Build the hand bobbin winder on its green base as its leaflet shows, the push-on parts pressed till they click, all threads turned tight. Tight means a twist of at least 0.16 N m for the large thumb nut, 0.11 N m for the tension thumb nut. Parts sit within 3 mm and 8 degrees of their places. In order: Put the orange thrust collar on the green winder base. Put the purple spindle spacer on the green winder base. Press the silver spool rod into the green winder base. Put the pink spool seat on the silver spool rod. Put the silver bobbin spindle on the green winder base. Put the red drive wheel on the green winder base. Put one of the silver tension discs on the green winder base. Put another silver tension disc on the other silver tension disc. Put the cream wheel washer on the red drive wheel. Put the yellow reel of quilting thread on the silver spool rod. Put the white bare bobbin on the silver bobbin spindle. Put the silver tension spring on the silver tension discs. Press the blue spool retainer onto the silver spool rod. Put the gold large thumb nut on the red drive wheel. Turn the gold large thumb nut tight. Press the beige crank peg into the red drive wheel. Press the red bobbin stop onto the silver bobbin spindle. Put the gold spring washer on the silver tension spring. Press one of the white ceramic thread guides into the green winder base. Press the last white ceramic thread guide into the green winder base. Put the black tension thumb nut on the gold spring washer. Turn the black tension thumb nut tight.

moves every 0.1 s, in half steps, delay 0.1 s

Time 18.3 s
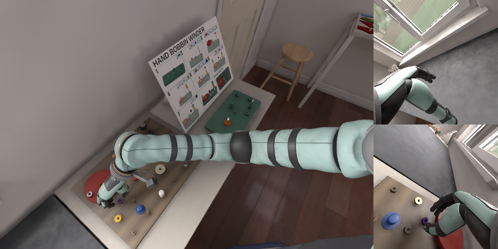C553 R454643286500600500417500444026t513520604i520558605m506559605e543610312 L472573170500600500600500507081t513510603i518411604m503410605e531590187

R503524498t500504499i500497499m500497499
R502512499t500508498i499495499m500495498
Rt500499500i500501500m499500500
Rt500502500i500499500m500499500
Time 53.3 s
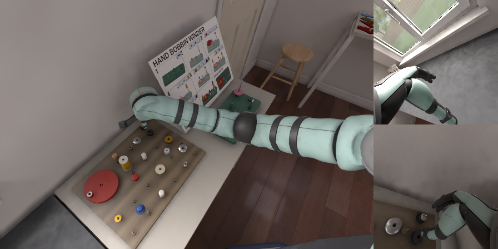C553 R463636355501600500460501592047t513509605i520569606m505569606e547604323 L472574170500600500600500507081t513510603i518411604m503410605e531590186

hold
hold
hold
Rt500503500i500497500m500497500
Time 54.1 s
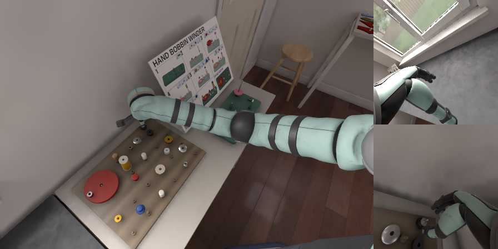C553 R462638356500600500462500592038t513514605i520564606m505564606e545603323 L472573170500600500600500507081t513510603i518411604m503410605e531590187

R503502498t500504500i500496500
R502514499t499500500i500498500
R503526501t500505499i500496499m500497499
R504530500t500502500i500499500m500499500
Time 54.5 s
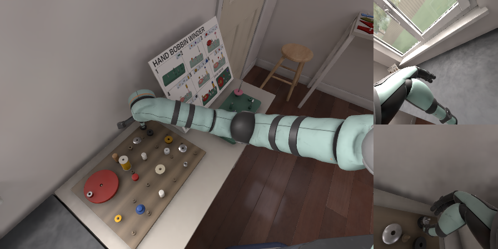C553 R462641356500600500461500592030t513517605i520560606m505560606e545603323 L472573170500600500600500507081t513510603i518411604m503410605e531590187

R503526498t500504499i500498499m500498499
R503514498t499500500i500501500m500501500
hold
hold
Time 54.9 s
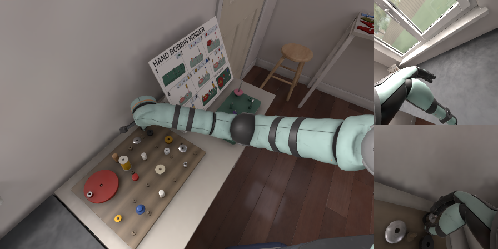C553 R462646356500600500462500592026t513520604i520558605m505558605e546604322 L472573170500600500600500507081t513510603i518411604m503410605e531590187

hold
Rt500505500i500496500m500495500
Rt500510500m500490500
Rt500505500i500495500m500495500
Rt500504500i500495500m500495500
Rt500498500i500495500m500500499
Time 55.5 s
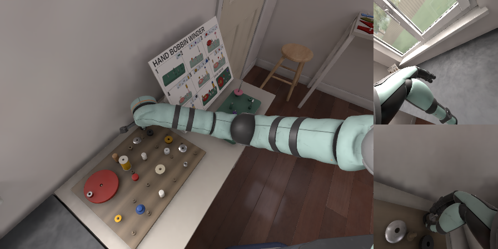C553 R462646356500600500461500592016t512525604i520555605m505553606e546604322 L472573170500600500600500507081t513510603i518411604m503410605e531590187

Rt500501500i499500500m500498499
Rt501506498i499500499m500497498
Rt501508498m500497499
R505484497t501505499
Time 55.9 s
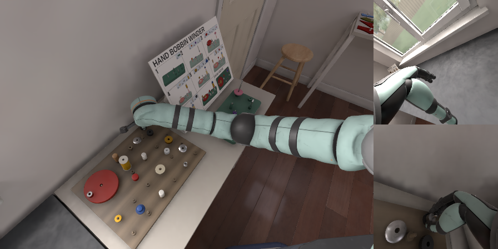C553 R462646356500600500461500592014t512525604i520552605m505552605e546604322 L472573170500600500600500507081t513510603i518411604m503410605e531590187

R509464495500498500500t500504499i500497499
R527450482500492500500t500505499i500496499m500496499
R556444465500486500500t500506498
R580452454500480500500t500507498i499496499e574534512
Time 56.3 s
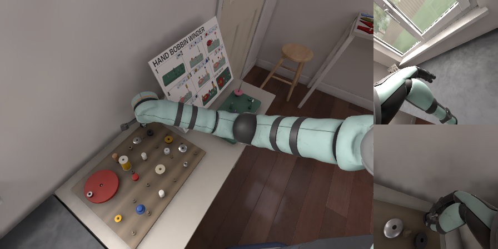C553 R464640355499600500459500591013t513527604i520552605m505551605e549606324 L472574170501600500600500507081t513510603i518411604m503410605e531590187

R592468447499478498500t501509497i499496499m499496498e585534511
R598480450499476498500t501510497i499495499m499495498
R602486457499474498500
R604488472499472498500m500495498
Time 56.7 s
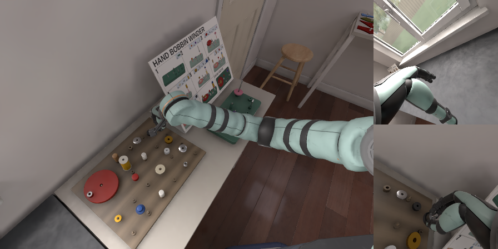C553 R484632345499600500444499583011t513528604i520552605m505551605e569613327 L472573170500600500600500507081t513510603i518411604m503410605e531590187

R608488491498472497500i499494498
R610488510498472497500
R607490526499472498500
R604490539499472498500
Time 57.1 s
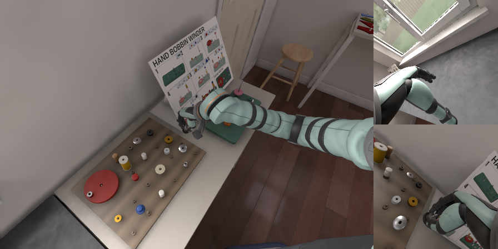C553 R507630343499600500428499569011t513528604i520552605m505550604e594613330 L472573170501600500600499507081t513510603i518411604m503410605e531590186

R598488549499474498500
R592488555500476500500
R590490559500476500500
R588494560500476500500
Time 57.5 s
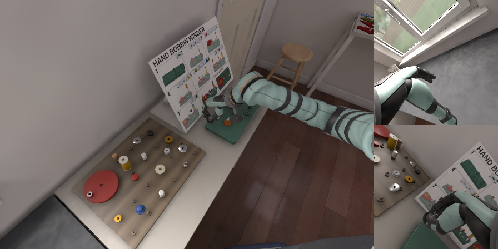C553 R529628354500600500415500553011t513527604i520552605m505550604e619604331 L472573170500600500600500507081t513510603i518411604m503410605e531590186

R584498557500478500500e556474481
R578508554502480499500e539486480
R573518550502480499500e527492482
R559524538500484500500
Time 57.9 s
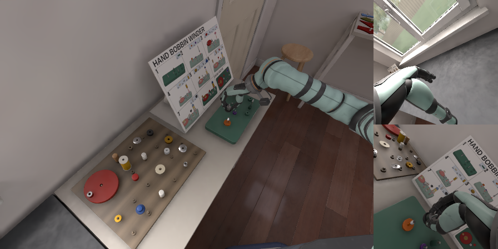C553 R546629368499600500407500537011t513527604i520552605m505550604e632598327 L472573170500600500600500507081t513510603i518411604m503410605e531590186

R536532523502490499500
R518528511
Rt500510497
R502498499500500500500t499508498i499495499m500497499
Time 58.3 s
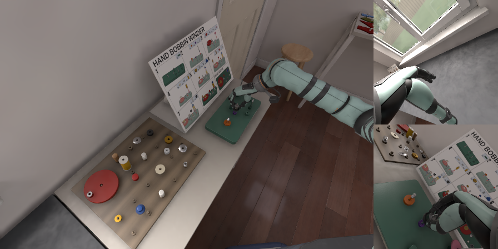C553 R555636374500600500404500529011t513527604i520552605m505550604e635599324 L472573170500600500600500507081t513510603i518411604m503410605e531590186

Rt499506498i500496499
hold
R503498498
R503504498t501506499
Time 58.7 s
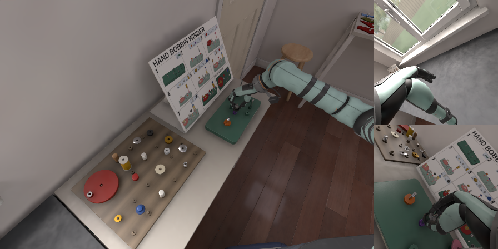C553 R555636375500600500404500529011t511527604i520552605m505550605e634599324 L472573170500600500600500507081t513510603i518411604m503410605e531590186

R503506501
R502508499
R502506499
hold
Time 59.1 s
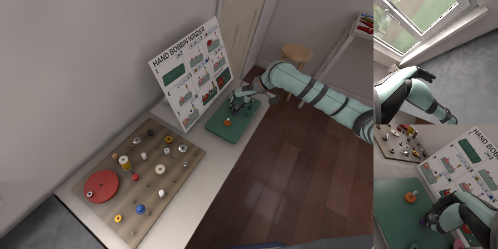C553 R555638375500600500404500529012t512527604i520551605m505550605e634600324 L472573170500600500600500507081t513510603i518411604m503410605e531590186

R501496497
hold
hold
R502500499
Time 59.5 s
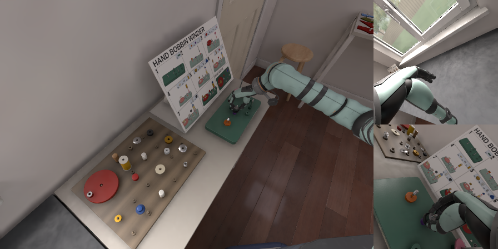C553 R555639375500600500404500529012t512527604i520551605m505550605e634601324 L472573170500600500600500507081t513510603i518411604m503410605e531590186

R502506499
R502508496t502507498i499497499m500497499
R502506496
R502502499
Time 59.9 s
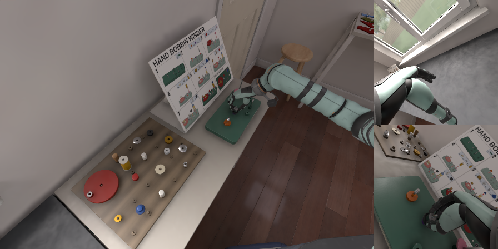C553 R555640375500600500404500529012t512527604i520551605m505550605e634601323 L472573170500600500600500507081t513510603i518411604m503410605e531590186

hold
Rt501508498i499496499
Rt502509497i499495498m500496498
Rt501508498i499496499m500497499
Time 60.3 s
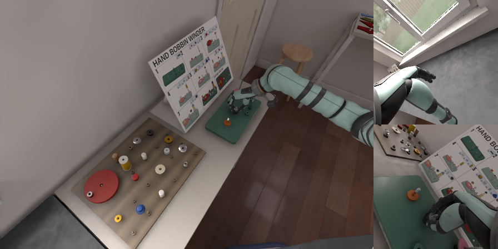C553 R555641375500600500404500529011t512527604i520551605m505550605e633602323 L472573170500600500600500507081t513510603i518411604m503410605e531590186

R502496499t500502500i500499500m500499500
Rt500499500i500501500m500501500
R501494497t500499500i500501500m500502500
R501490497t500498500i500502500m500502500
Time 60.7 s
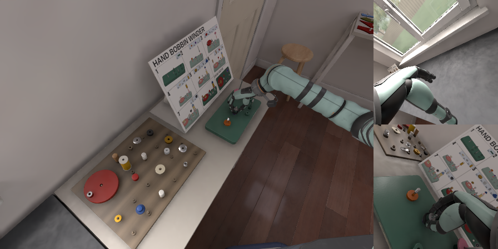C553 R555641375500600500404500529014t512525605i520552605m505551605e633602323 L472573170500600500600500507081t513510603i518411604m503410605e531590186

R494474494t500498500i500503500m500503500
R482460485500498500500t500495500i500506500m500506500
R454456469500496500500m500506500e485492522
R430458455500494500500t501497500e469498530
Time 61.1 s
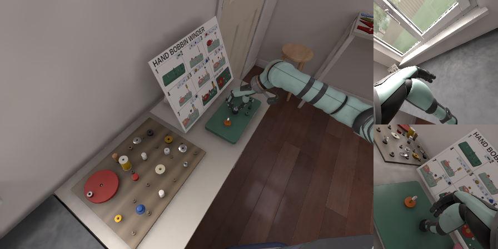C553 R552635372500600500404500528022t512522605i520557605m505556605e634599325 L472573170500600500600500507081t513510603i518411604m503410605e531590186

R417470449500494500500
R412480445500496500500
R412488445500496500500
R412492445499496503500e434516527
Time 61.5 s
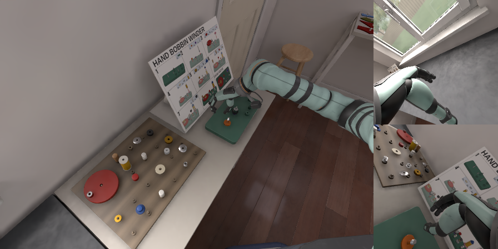C553 R533630361501600500403501525026t513520605i520559605m505559605e625599332 L472573170500600500600500507081t513510603i518411604m503410605e531590186

R411494443499496503500e427520522
R410494441e422518520
R411494443e417514516
R412494445e412514512
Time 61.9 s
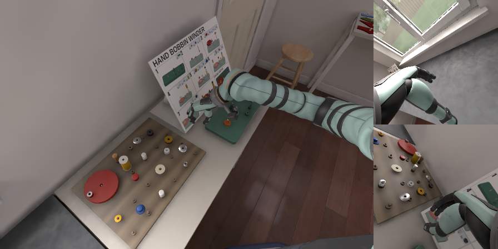C553 R513630348500600500403500523026t513520605i520559605m505559605e609602337 L472573170500600500600500507081t513510603i518411604m503410605e531590186

R413494442e409514507
R413494442500502500500e407514499
R413492442498506501500e403514489
R412494440499506503500
